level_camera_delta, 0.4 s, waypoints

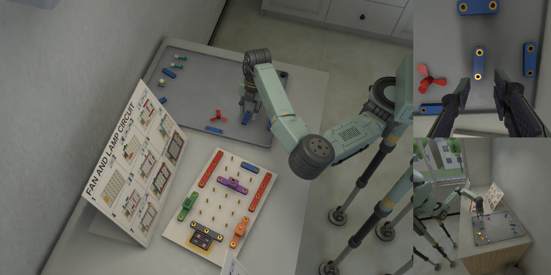R 183 1155 935, 0 100 0, 94 0 -33, 34. Base. Camera 1227, 2 82 58, 100 -3 0

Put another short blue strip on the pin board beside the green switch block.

R501506519500508500500
